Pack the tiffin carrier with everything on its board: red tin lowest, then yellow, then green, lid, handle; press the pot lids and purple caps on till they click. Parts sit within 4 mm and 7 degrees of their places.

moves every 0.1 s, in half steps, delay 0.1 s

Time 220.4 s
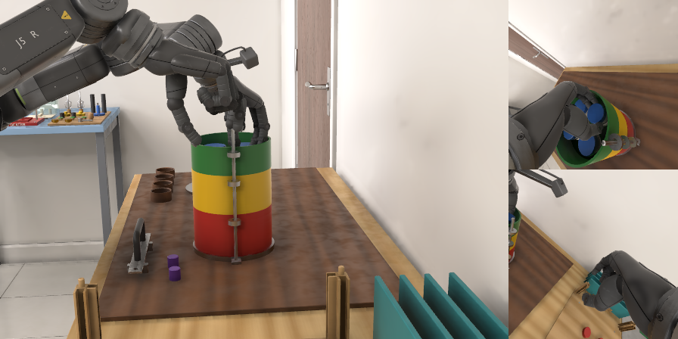C513 R487537468525597507593474525028t515517624i515577626m507544574r490540566l478539559e403528406 L497561545503600500437502422035t514479624i524428625m506429625r490457556l478458551e435516592

L497500501
hold
hold
Lt501490498i499505499m500504499
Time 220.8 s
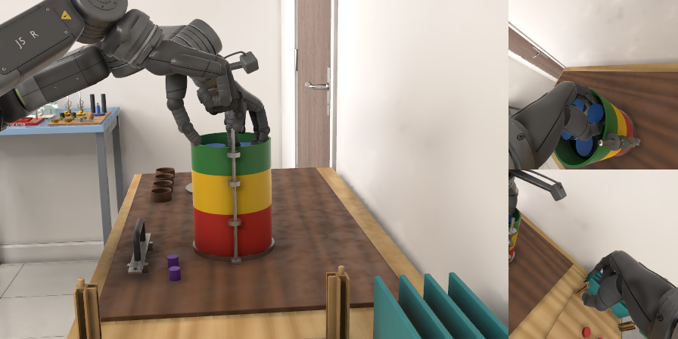C513 R487537468525597507593474525028t515517624i515577626m507544574r490540566l478539559e403528406 L497561545503600500437502422037t514480624i524427625m506428625r490457556l478458551e435517592

Lt500498500i500501500m500501500
Lt500501500i500499500m500499500
Lt500501500i500498500m500499500
Lt500501500m500498500
Li500499500
L496492503
L496474503
L495450504i500501500
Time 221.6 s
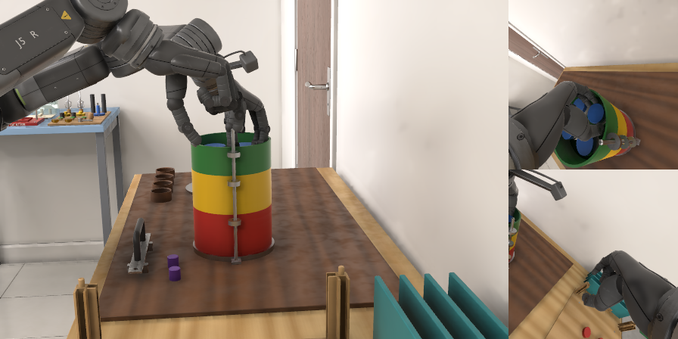C513 R487537468525597507593474525028t515517624i515577626m507544574r490540566l478539559e403528406 L496559545503600500437502422041t514481624i524425625m506426625r490457556l478458551e434516591

L492430507r500501501l500500501
L477428517502502501500t501500500i500500501m500499500r500502503l500501504e479456505
L448448543504506505500i500499500r500504504l501503504e466440543
L423472566506506505500r500502506l501502505e455434573
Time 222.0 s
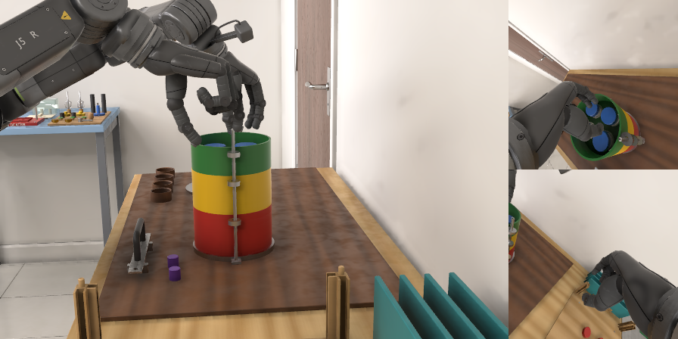C513 R487537468525597507593474525028t515517624i515577626m507544574r490540566l478539559e403528406 L492547549502600501436502423041t514481624i524425626m506425625r490459559l478460554e430507595

L411486580506506505500l500500503e450442587
L412494581505506507500r500500503l500500503e441446582
L418502583505508507500r500500502e437450577
L429512587507506508500r500500502l501500502e444472581
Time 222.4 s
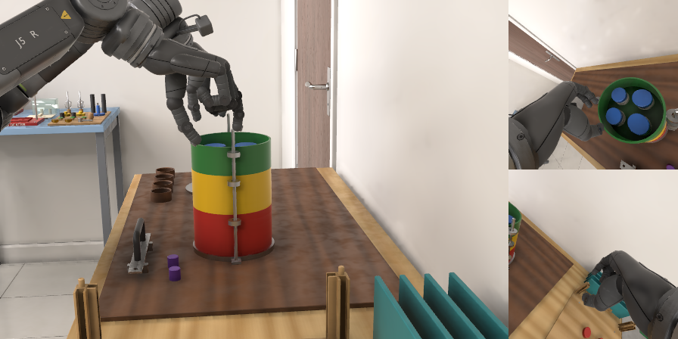C513 R487537469525597507593474525028t515517624i515577626m507544574r490540566l478539559e403528406 L474545565498600505432503427041t514481624i524425625m506425625r490460564l478461558e418495613

L447522596507506508500r500500502e457500586
L468536603507508508500r500500502e466520586
L488546604505508507500l500500501
L501552602505506507500
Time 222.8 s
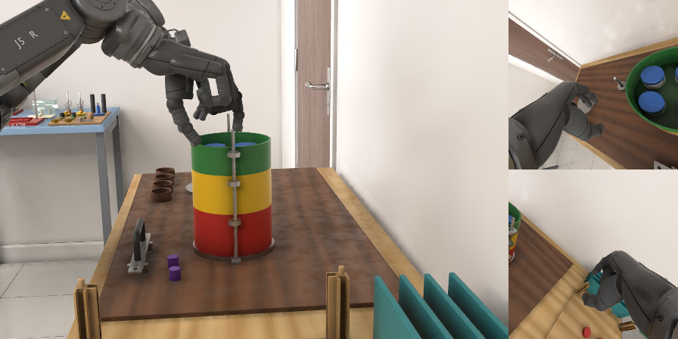C513 R487537469525597507593474525028t515517624i515577626m507544574r490540566l478539559e403528406 L467552585494599510428502431041t514481624i524425625m506425625r490460566l479461559e410498630

L508554601505506507500
L509554599506506505500e475540561
L509556599506506505500e473544560
L509554599506506505500e475550557
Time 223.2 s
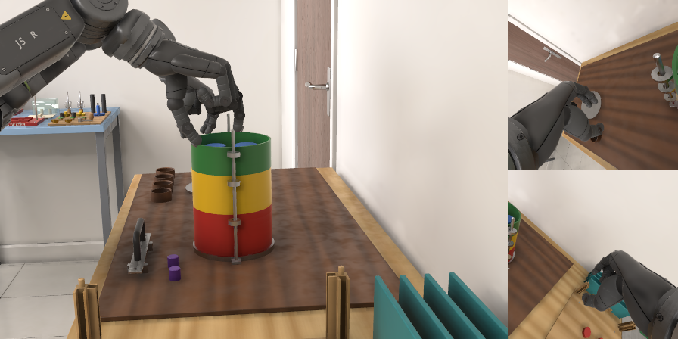C513 R487537468525597507593474525028t515517624i515577626m507544574r490540566l478539559e403529406 L469564606490598514425501434041t514481624i524425625m506425625r490460566l479461560e405507644

L510556600506506505500e471550555
L510556600507506504500
L510556600507506504500
L509554599506506505500
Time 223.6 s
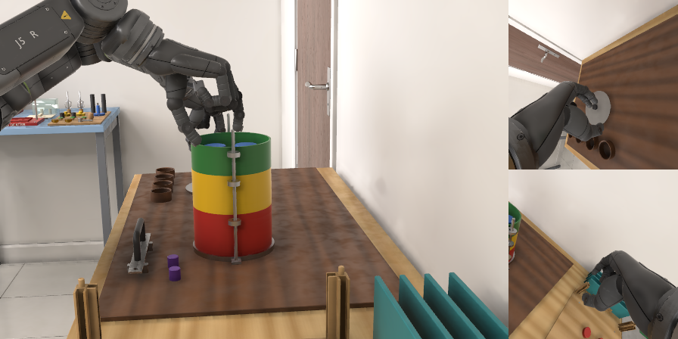C513 R487537469525597507593474525028t515517624i515577626m507544574r490540566l478539559e403529406 L471577629486597519422501438041t514481624i524425625m506425625r490460566l479461560e399517654

L509554599504506505500
L509556599506508505500e473554533
L510558598506508505500e473548529
L508556583507506504500e484548521
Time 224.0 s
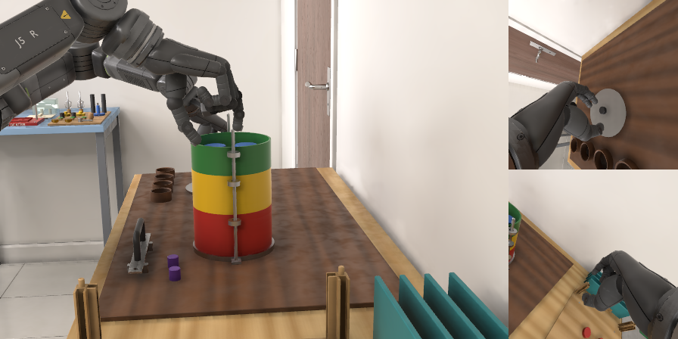C513 R487537469525597507593474525028t515517624i515577626m507544574r490540566l478539559e403528406 L473588648483596523419500441041t514481624i524425625m506425625r490460566l479461560e393527661

L505544555e490538515
L503530529
L501516512
L498506504
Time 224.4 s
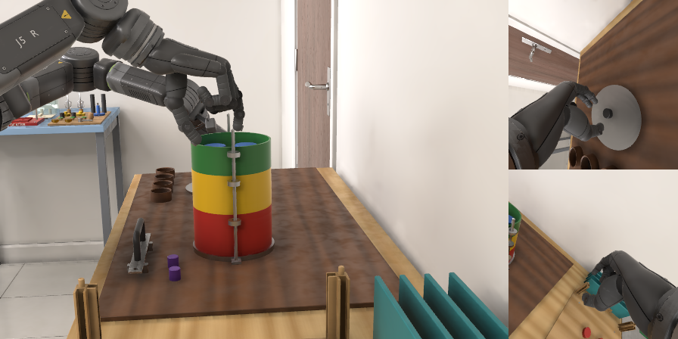C513 R487537469525597507593474525028t515517624i515577626m507544574r490540566l478539559e403528406 L474596656482595525418500443041t514481624i524425625m506425625r490460566l479461560e392532663

L498500499500500500500
L498498499
hold
R498498499
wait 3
L499498497
hold
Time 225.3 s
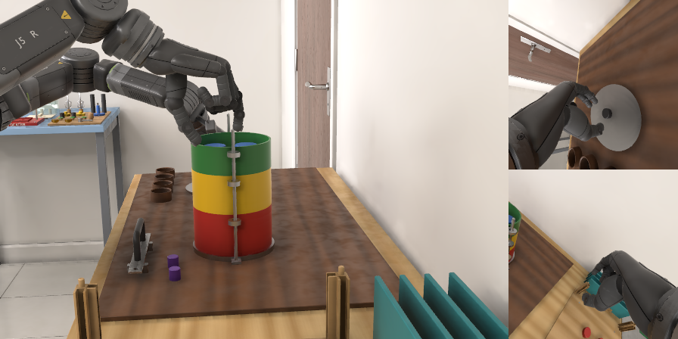C513 R487537469525597507593474525028t515517624i515577626m507544574r490540566l478539559e403528406 L474596656482595525418500442041t514481624i524425625m506425625r490460566l479461560e392533663

hold
hold
L499512497t501496500i500504500m501504500
L499528497500502500500i500502500m500502500
L499538497t501498500
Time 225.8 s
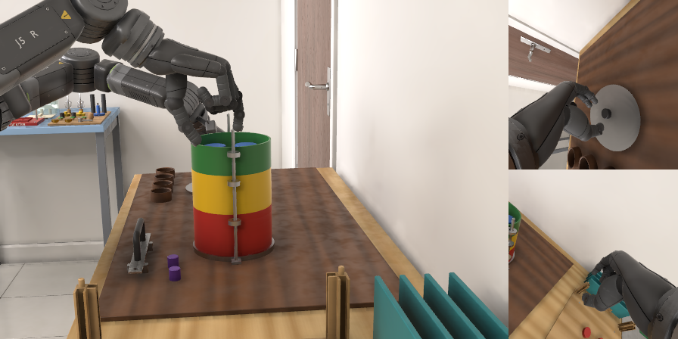C513 R487537469525597507593474525028t515517624i515577626m507544574r490540566l478539559e403528406 L474598655482595525418500443038t515480624i524427625m506427625r490460566l479461560e393533663

L500534500t500498500i500501500m500501500
L498520499t501492499i500505500m500505499r500499498l500500498
L498506499t500498500i500501500m500501500r500499500l501500500
Lt500502500
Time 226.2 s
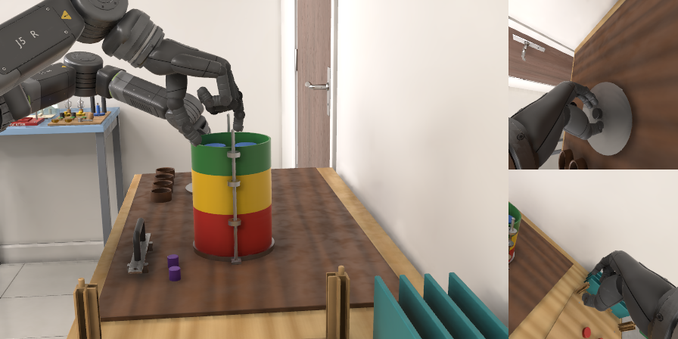C513 R487537469525597507593474525028t515517624i515577626m507544574r490540566l478539559e403528406 L475603655483595526418500443029t516474624i524429625m506430625r490460565l478461559e394535663

Li500499500r500500501l500500501
hold
Lt500496500i500504500m500505500
hold
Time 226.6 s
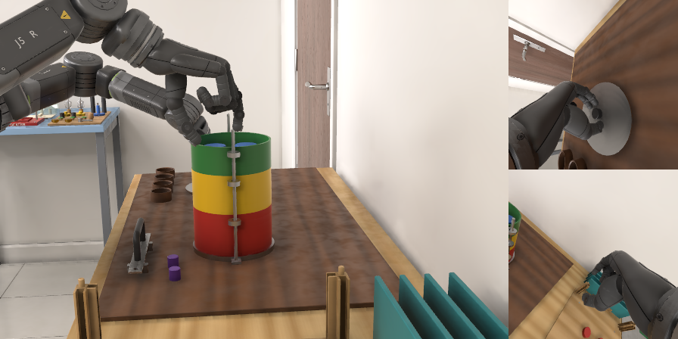C513 R487537469525597507593474525028t515517624i515577626m507544574r490540566l478539559e403528406 L475603655483595526418500443034t515478624i523429625m506428625r490459566l478461560e394535663

Lm500505500
Lt500496500i500504500m500505500
Li500504500m500505500
Lt500497500i500504500m500505500
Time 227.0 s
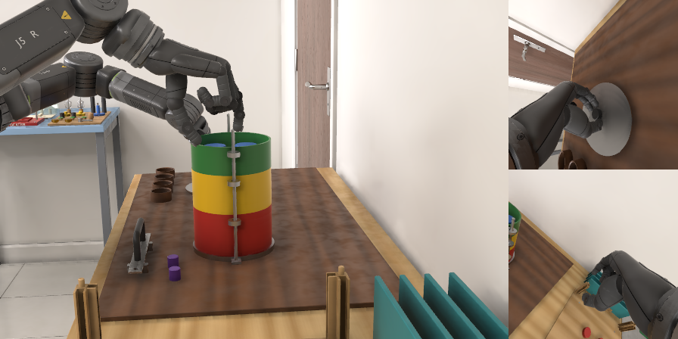C513 R487537469525597507593474525028t515517624i515577626m507544574r490540566l478539559e403528406 L475603655483595526418501443023t515472624i523433625m506435625r490459566l478461560e394535663

Lt500496500i500505500m500505500
Lt500501500i500505500m501500500
Li500505500
Li500505500m500500499
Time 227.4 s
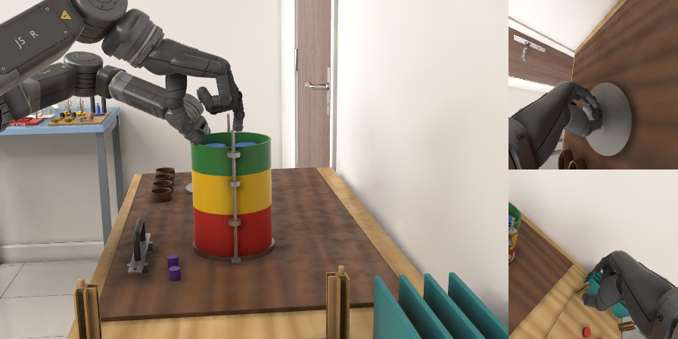C513 R487537469525597507593474525028t515517624i515577626m507544574r490540566l478539559e403528406 L475603655483595526418501443019t515472624i523437626m506438626r490459566l478461560e394535663

Lt500494499i500503499m499504499
Lt501483495i499507497m499509497r500500498l501500498
Lt502473491i498512495m499513495r500500497
Lt503472490i498513495m500513494l501500497
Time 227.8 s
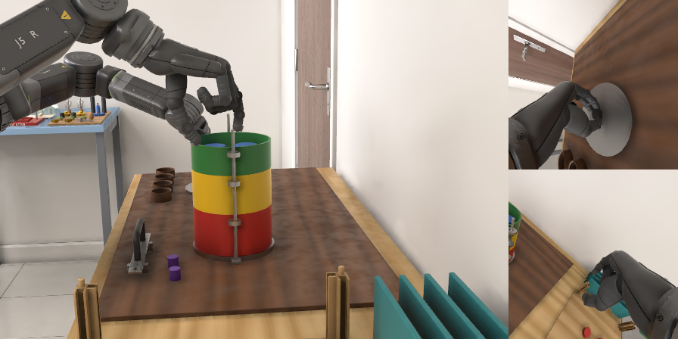C513 R487537469525597507593474525028t515517624i515577626m507544574r490540566l478539559e403528406 L475603655483595526418500443015t515470624i523439625m506440625r490459564l479461558e394535663

L496492495t503473490i498513495r500500497
L494478490r500500497l501500497
L489460469500504500500t502476491i498512496m499511495r500500497
L482448441500510500500t501481494i499509497m499509496r500500497l500500498e498478499
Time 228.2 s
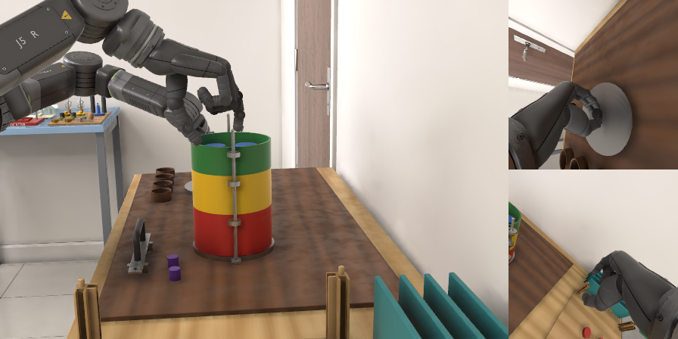C513 R487537469525597506593474525028t515517624i515577626m507544574r490540566l478539559e403528406 L474600653483595525417500444015t515469624i523439625m507440625r490460561l479461555e393534663

L473444414500514500500t502480493i499510496m499510495r500500497l500500498e502470492
L471444401500514500500t502477492i498512496m499511495l500500498e511468488
L469446400500514500500t502475490i498513495m499513494r500499498l500499498e517472484
L470446398500516500500t502473490e521472482
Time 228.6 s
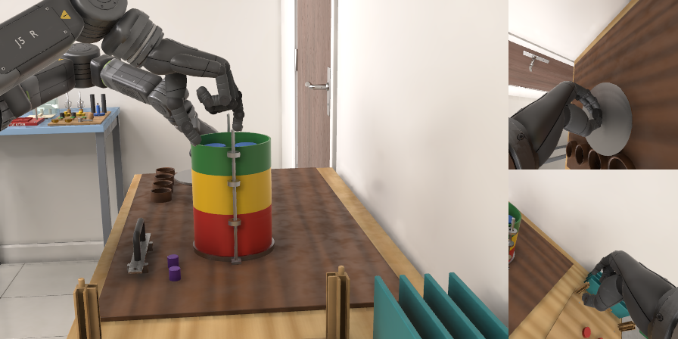C513 R487537469525597507593474525028t515517624i515577626m507544574r490540566l478539559e403528406 L468588631486595528411501454014t516469624i524439625m506440625r491459558l479460552e394528661

L468446397500516500500r499499499l500499499e526466475
L468446397499516502500r499499499l500499499e529458470
L469444400499514502500
L469444400500514500500
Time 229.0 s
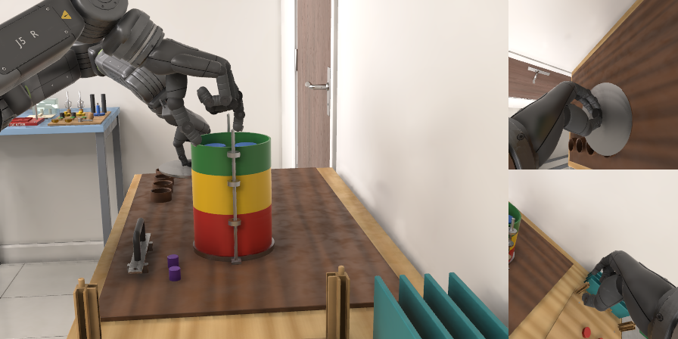C513 R487537469525597507593474525028t515517624i515577626m507544574r490540566l478539559e403528406 L462577610489595529407500464014t516469624i525440625m506440625r490458557l478459551e400520655

L469446400500516500500m500514493r500499499l500499499
L469448400499516502500e535454451
L467446399497516501500e533450441
L468446397500514500500e534448435
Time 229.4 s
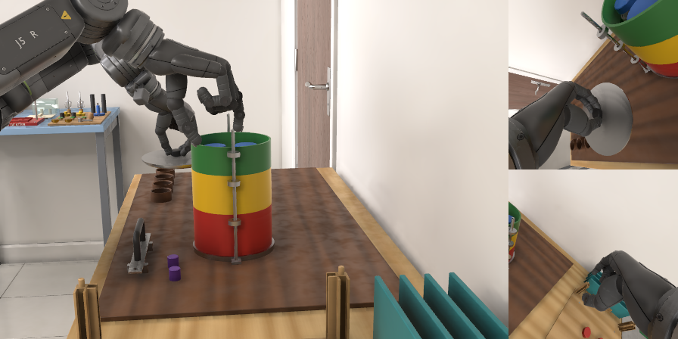C513 R487537469525597507593474525028t515517624i515577626m507544574r490540566l478539559e403528406 L455566590493595530403500475014t516469624i525440625m507440625r490458556l478458551e407511645

L469446400500514500500e531450433
L469446400499516502500e526452430
L469444400497516501500e520452427
L468446402498516499500
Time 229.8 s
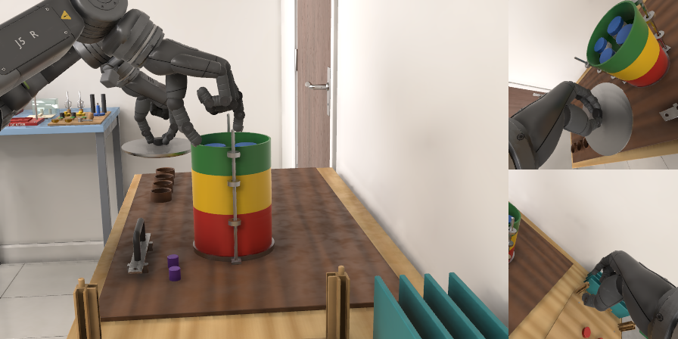C513 R487537468525597507593474525028t515517624i515577626m507544574r490540566l478539559e403529406 L450556569496595530401500485014t516469624i525440625m507440625r490458556l478458551e413501630

L477446402498516499500
L494448404500518500500
L528454420500520500500
L570468449499522502500t503474489m498514493r500499500
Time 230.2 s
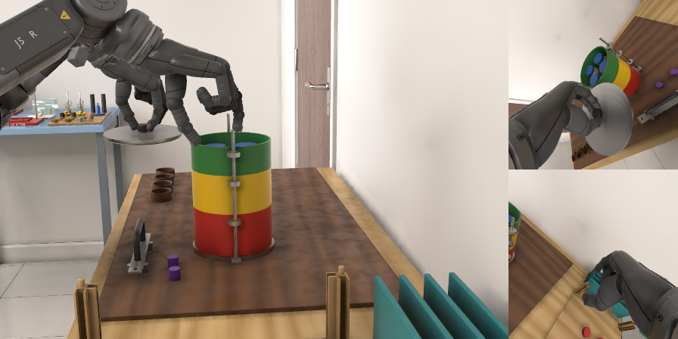C513 R487537468525597507593474525028t515517624i515577626m507544574r490540566l478539559e403528406 L452546550500595531400500499014t516469624i525440625m507440625r490457556l478458551e417495615

L599484480497520501500e524522485
L612496502498518499500e522526498
L616500511499516497500e523530499
L617502514499516497500e527534496
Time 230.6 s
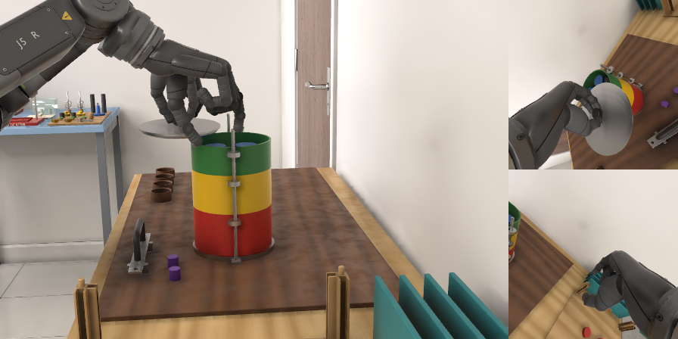C513 R487537469525597507593474525028t515517624i515577626m507544574r490540566l478539559e403528406 L472545549502595530400499510014t516468624i525440625m506440625r490457556l478458550e422500613

L601504515501514498500e525534495
L577502513501510498500e519526494
L545504508499506497500e512516495
L518506505e504508500
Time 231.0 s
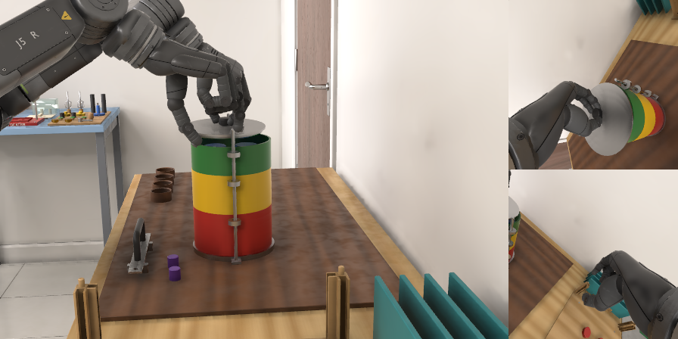C513 R487537468525597507593474525028t515517624i515577626m507544574r490540566l478539559e403528406 L489546550505595530401499517014t516468624i525440625m506440625r490457556l478458550e426505611

L503508504
L498504504
L498502504
hold
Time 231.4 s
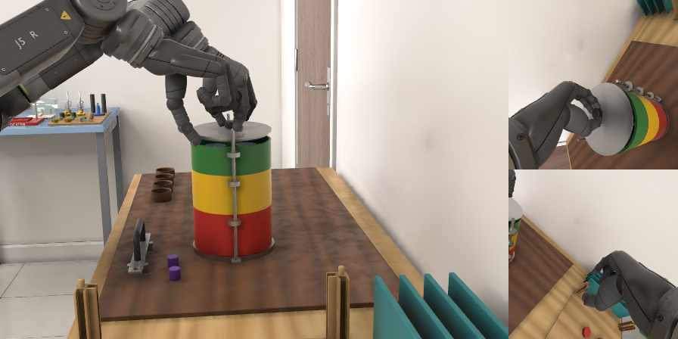C513 R487537468525597507593474525028t515517624i515577626m507544574r490540566l478539559e403529406 L489548551506595530402500517014t516468624i525440625m506440625r490457556l478458550e426506611

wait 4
L496496503
L495496504
hold
hold
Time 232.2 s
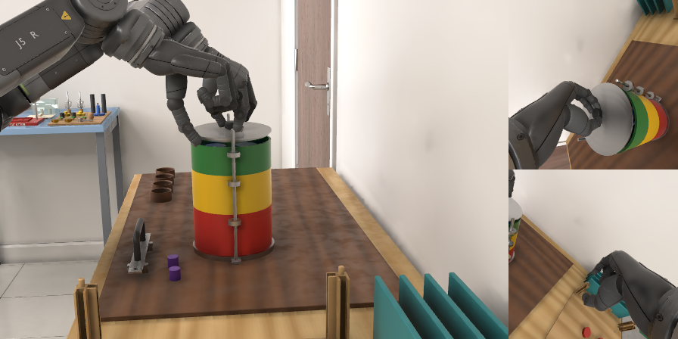C513 R487537468525597507593474525028t515517624i515577626m507544574r490540566l478539559e403529406 L489548551506595530402500517014t516468624i525440625m506440625r490457556l478458550e426506612

hold
L498504504496500500500
L497510505493500501500
L497516505494500499500
L496516503
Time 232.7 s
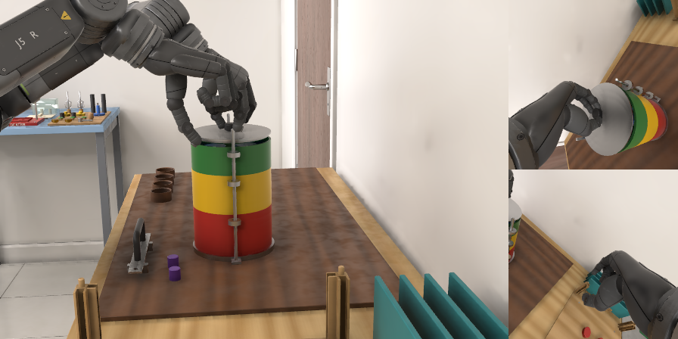C513 R487537468525597507593474525028t515517624i515577626m507544574r490540566l478539559e403529406 L489549551505596527402500517014t516468624i525440625m506440625r490457556l478458550e426507614

L497512501
hold
hold
hold
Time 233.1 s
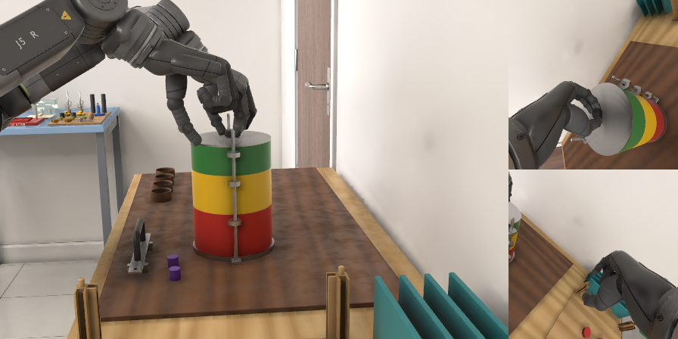C513 R487537468525597507593474525028t515517624i515577626m507544574r490540566l478539559e403529406 L489552551506596527402501518014t516469624i525440625m506440625r490457556l478458550e426508614

L496500503t501486496i498506498m500508497
Lt500501500i500501500m500501500
Li500499500m500499500
Lt500501500i500498500m500498500
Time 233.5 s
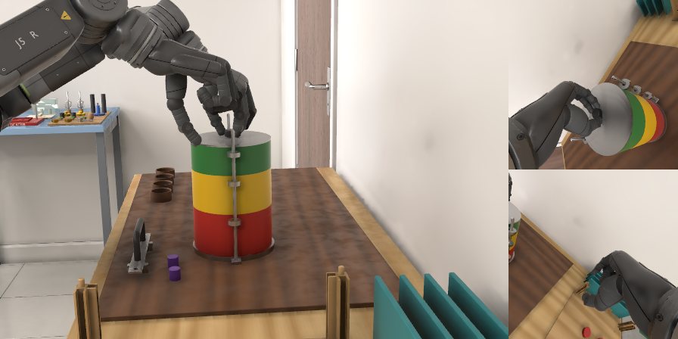C513 R487537468525597507593474525028t515517624i515577626m507544574r490540566l478539559e403529406 L489552551506596527402501518016t516471624i525439625m506439625r490457556l478458550e426508614

Lt500501500i500498500m500498500
Lt500502500i500497500m500497500
Lt500508500i500491500m500490500r500502503l500502503
Lt499507500i500489500m500492500r500501503l500501503
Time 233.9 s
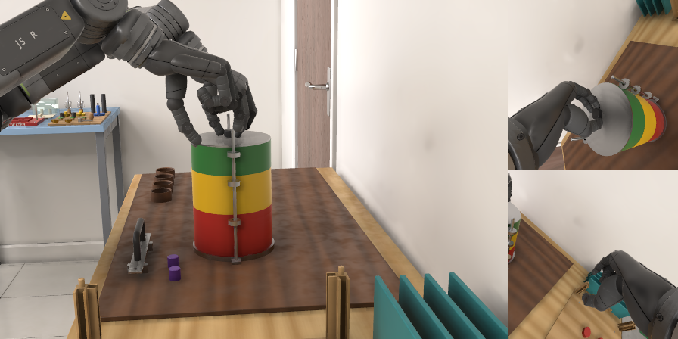C513 R487537468525597507593474525028t515517624i515577626m507544574r490540566l478539559e403529406 L489552551506596527402501518021t516472624i525437625m506436625r490457556l478458551e426508614

Lt499504500i499489500r500502506l501502505
Lr500500504l501501503
L496490500i499496501r500501503l501502503
L491474495r500500502l501501503
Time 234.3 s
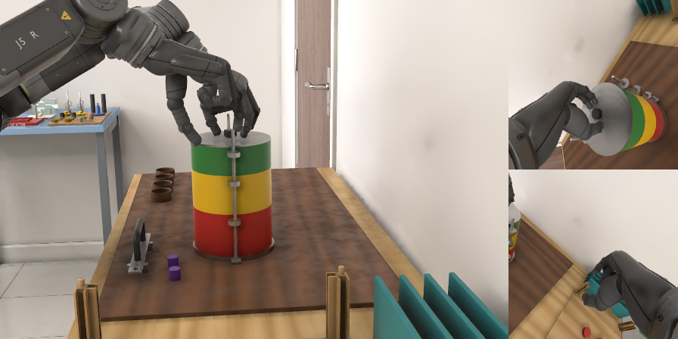C513 R487537468525597507593474525028t515517624i515577626m507544574r490540566l478539559e403529406 L489552551506596527402501517036t515478624i524424625m506429625r490459562l479461556e426508614

L472466492497498501500i500503500r500500502
L440470493493494501500i500505500r500500502e481476510
L412478496490492502500r500500502l500500501e474474523
L395486497488490501500l500500501e472476528
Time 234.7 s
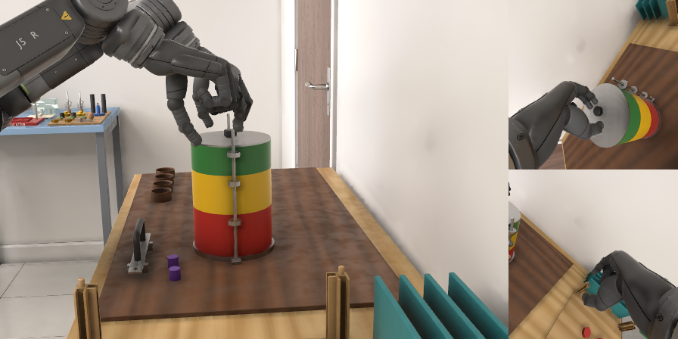C513 R487537468525597507593474525028t515517624i515577626m507544574r490540566l478539559e403529406 L481547550505597524401501515035t515478624i524427625m506429625r490459564l479461558e423504617

L395502494487488502500r500501501e479484523
L397520489486488501500r500501501e485490515
L411544480485488503500e498500504
L428566473485486503500e512510490
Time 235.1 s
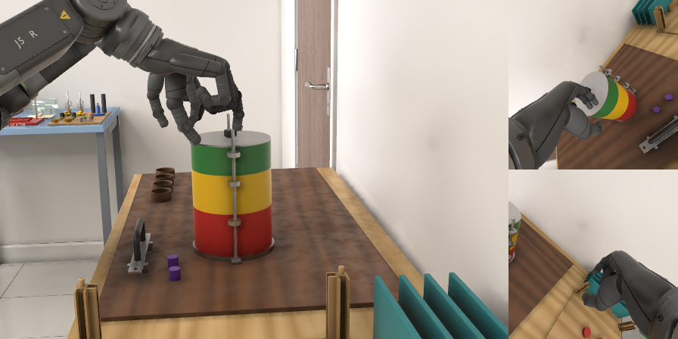C513 R487537468525597507593474525028t515517624i515577626m507544574r490540566l478539559e403528406 L460549547503599515400502507034t515478624i523428625m506429625r490460566l479461559e419501620

L447582468486486504500e524518476
L462592464487488502500e531524467
L471596465487490502500
L475594466486490501500
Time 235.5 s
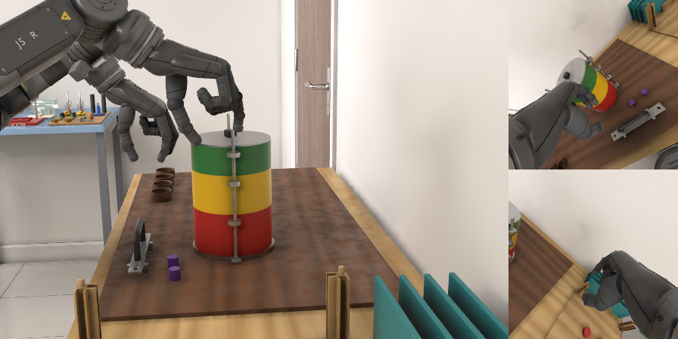C513 R487537468525597507593474525028t515517624i515577626m507544574r490540566l478539559e403528406 L449569539500600505400500497034t515478624i523428625m506429625r490460566l479461559e425506614

L479582475488490501500
L485560485
L492534494
L496516498
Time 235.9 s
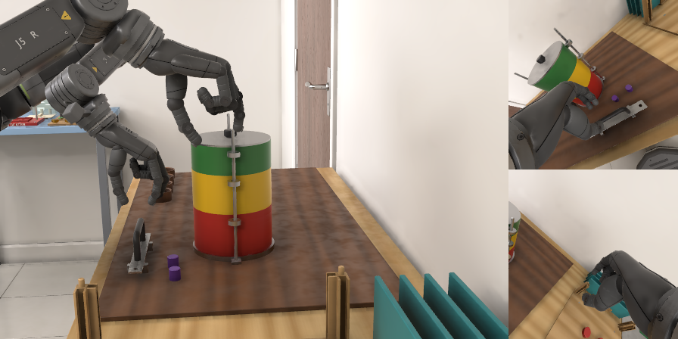C513 R487537468525597507593474525028t515517624i515577626m507544574r490540566l478539559e403528406 L447582535500600500400500492034t515478624i523428625m506429625r490460566l479461559e431513609

L497506501
L499500502
hold
hold
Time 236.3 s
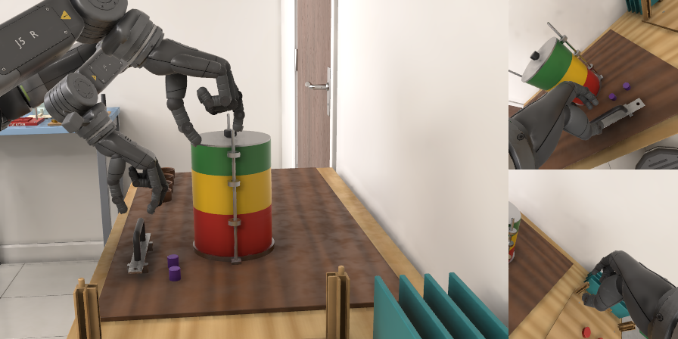C513 R487537468525597507593474525028t515517624i515577626m507544574r490540566l478539559e403528406 L447583534500600500400500493034t515478624i523428625m506429625r490460566l479461559e431513609

hold
L497506501t500498500i500503500m500503500
L497516501500502500500i500502500m500502500
L496528503t501489498i500506499m500506498r500500498l500499499
L498532504t500497500i500502500m500502500r499500500l500500501e507514490
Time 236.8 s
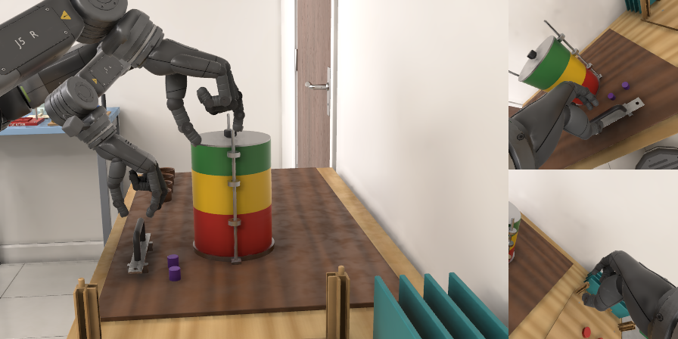C513 R487537468525597507593474525028t515517624i515577626m507544574r490540566l478539559e403528406 L446588535500600500400500493024t516472623i524433625m506433624r490460565l479461559e432515608

L499530502t500492499i500505499m500505499r500500499l500499500
L499522502t499503501i500499500m500499501r500500501l500500501
L497512501
hold
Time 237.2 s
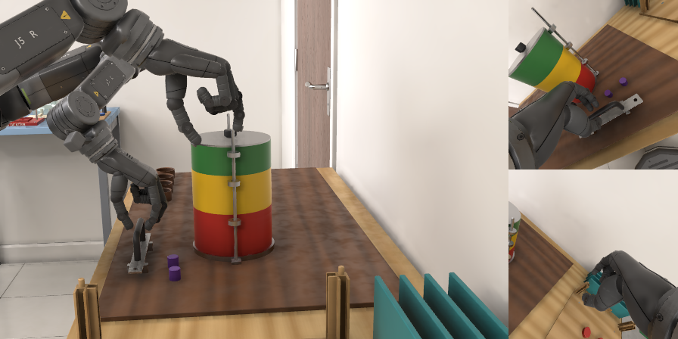C513 R487537468525597507593474525028t515517624i515577626m507544574r490540566l478539559e403528406 L447592534500600500400500493024t515472624i524433625m506434625r490460566l478461559e433518607

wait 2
Lt500495500i500504500m500505500
hold
Lt500495500m500505500
Lt500496500i500504500m500505500
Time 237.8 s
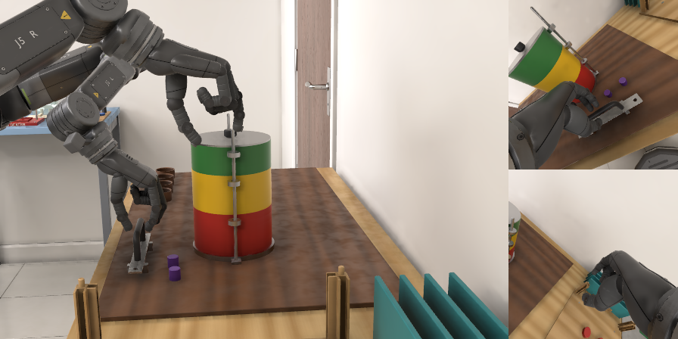C513 R487537468525597507593474525028t515517624i515577626m507544574r490540566l478539559e403528406 L447592534500600500400500493017t515469624i524436625m506438625r490460566l478461560e433518607

Lt500496500m500505500
Lt500496500i500504500m500505500
Lt500496500i500504500m500505500
Lt500501500i500504500m500500499
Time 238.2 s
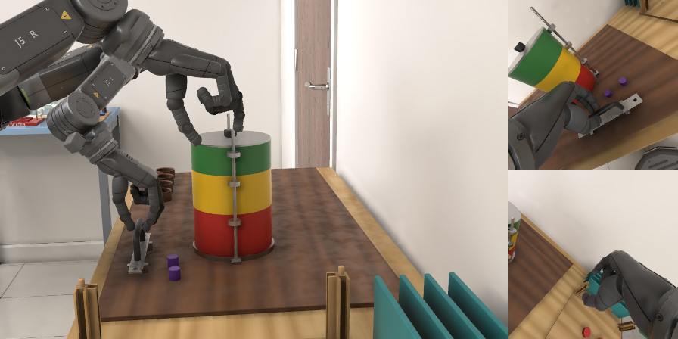C513 R487537468525597507593474525028t515517624i515577626m507544574r490540566l478539559e403528406 L447592534500600500400500493009t515466625i524441625m506442626r490460566l478461560e433518607

Li500504500
Lt500494498i500501499m500504498
Lt502482494i499505498m500509497r500499498l501500498
Lt503472490i498509496m499513495r500500497
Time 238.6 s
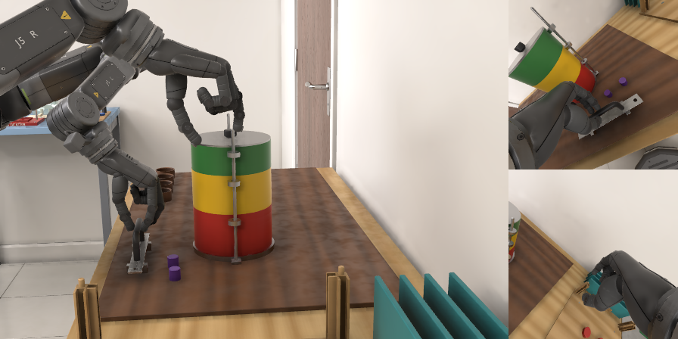C513 R487537468525597507593474525028t515517624i515577626m507544574r490540566l478539559e403528406 L447592534500600500400500493008t515466624i524442625m506443625r490460566l478461560e433518607

L499492502t503471488i498512495m499514493r500500497l501500497
L499480502m499515493r500500497
L499458502t503474488r500500497l501500497
L497434501i497512495m499515492r500500497
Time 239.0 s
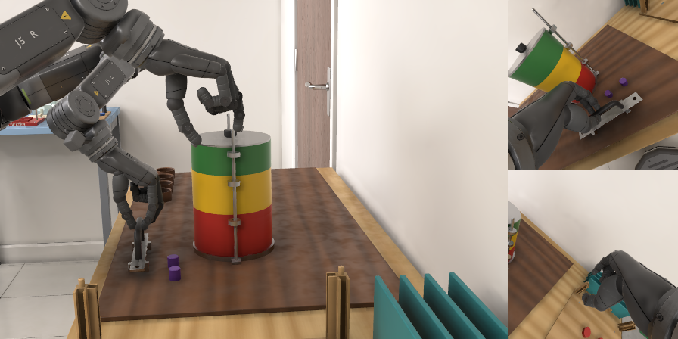C513 R487537468525597507593474525028t515517624i515577626m507544574r490540566l478539559e403528406 L447589534500600500400500493005t515464624i524443625m507443626r490460562l479461556e432516608

L496412503r500500497l500500498e474454511
L496394503r500499497l500500498e467446515
L497386501e465446511
L499382502500498500500r500499498l500499498
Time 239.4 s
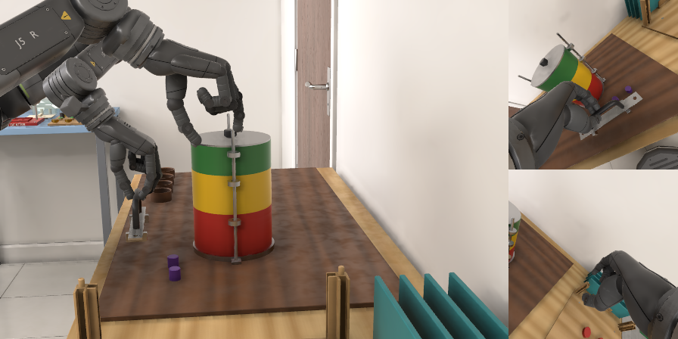C513 R487537468525597507593474525028t515517624i515577626m507544574r490540566l478539559e403528406 L447571534500600500400500493005t516463624i523443625m508444625r490460559l479461553e426506611

L503382504
L511386506
L529392513m497515492r499499499l500499499
L550408524e483484511
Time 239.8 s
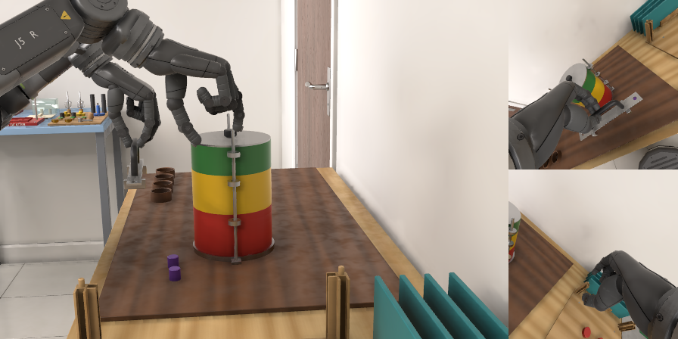C513 R487537468525597507593474525028t515517624i515577626m507544574r490540566l478539559e403528406 L449545535500600500400500493005t516463624i523442625m507444625r490459557l479460552e420498613

L575426533e490494515
L590446539t502474489r500498499l500499499e499504511
L599462543
L601470544
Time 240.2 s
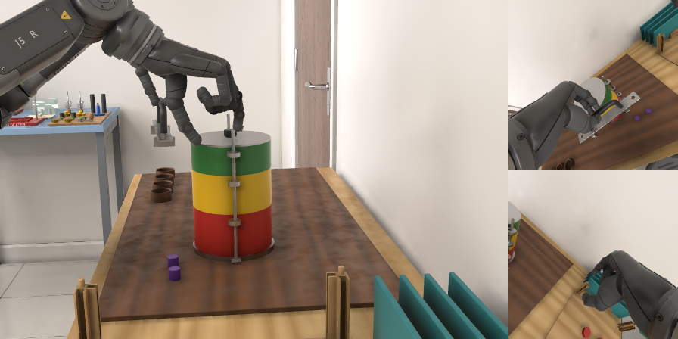C513 R487537468525597507593474525028t515517624i515577626m507544574r490540566l478539559e403528406 L464534541499600500400499493005t516463624i523442625m505444625r490457556l478458551e420499616

L598474542
L589478538
L570486530t501474489e511508488
L546496520
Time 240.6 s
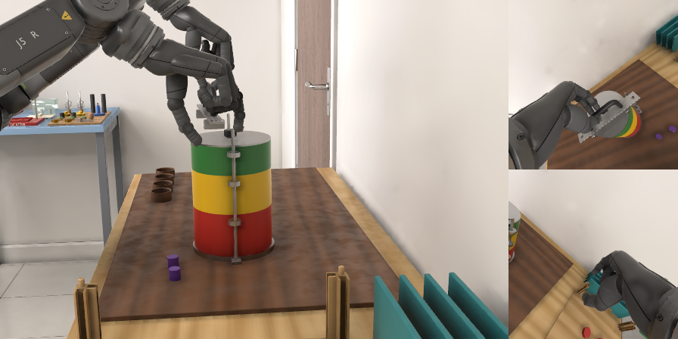C513 R487537468525597507593474525028t515517624i515577626m507544574r490540566l478539559e403528406 L484529549499600500400499493005t516464624i523442625m505444625r490457556l478458550e423502614

L523502512499498497500
L508508506
L501508503
hold
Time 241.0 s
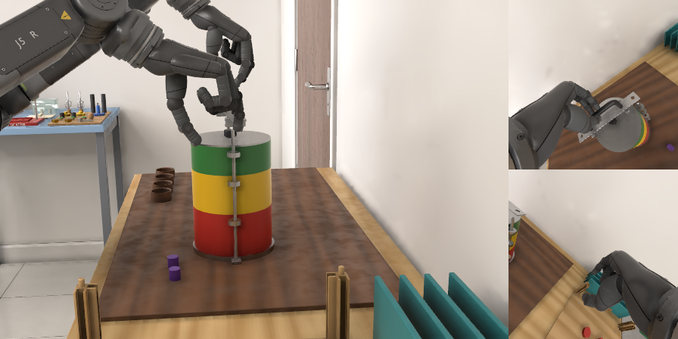C513 R487537468525597507593474525028t515517624i515577626m507544574r490540566l478539559e403528406 L490530551500600500400500492005t516464624i523443625m505444625r490457556l478458550e423503614

L496500503
Lt500474489
hold
hold
